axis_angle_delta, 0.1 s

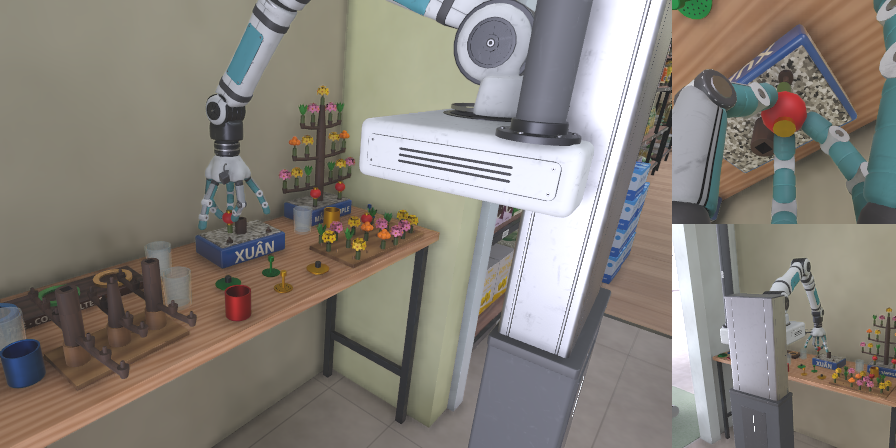R 644 57 132, 0 0 -100, 99 -13 0, 27, tips 0 -21 146, 89 -29 145, 13 18 146, -12 18 146, -90 -29 145. Base. Camera -182 727 500, 56 -75 -34, -79 -61 5

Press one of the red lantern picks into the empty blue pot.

position: 0.1 0.2 -0.4; gripper: 1.3; thumb: 0.0 2.9 -2.0; index: 0.0 0.0 0.0; middle: -1.7 -2.3 -1.8; ring: 1.6 -2.3 -1.8; little: 0.0 0.0 0.0
base: 0.0 0.0 0.0
